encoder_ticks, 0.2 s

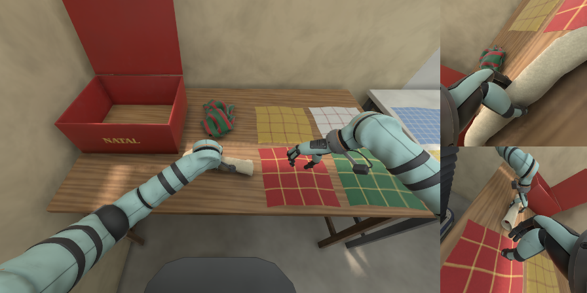R joints 25 59 -16 113 110 -87 -8, 423 -247 932, 0 0 -100, 36 93 0, 27, tips 12 20 105, 18 59 105, 3 59 105. L joints 40 13 -43 89 34 -90 72, 509 9 817, 0 0 -100, -99 17 0, 32, tips 13 -12 104, 18 -56 105, 3 -57 104. Torso joints 275. Base. Head 0 46. Camera 121 -1 1397, 63 0 -78, 0 -100 0
2328,2715,1867,3328,3298,1055,1960,27,12,20,105,18,59,105,3,59,105,2500,2194,1555,3058,2434,1019,2873,32,13,-12,104,18,-56,105,3,-57,104,275,0,0,2048,2049,2569

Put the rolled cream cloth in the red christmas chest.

2327,2715,1867,3328,3298,1055,1960,27,12,19,105,18,59,105,4,59,106,2500,2195,1558,3064,2438,1011,2873,16,13,-22,103,17,-49,104,4,-55,104,275,0,0,2048,2048,2569
